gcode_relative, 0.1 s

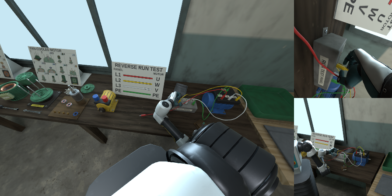R 298 -494 884, -39 -83 -39, 91 -42 -2, 9, tips 18 29 107, 18 64 108, 7 43 74, -10 40 65, -21 39 59. Base. Head -33 49. Camera 73 -46 1442, 52 -35 -78, -54 -84 2

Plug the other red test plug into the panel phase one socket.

G91 G1 X1.6 Y3.1 Z1.8
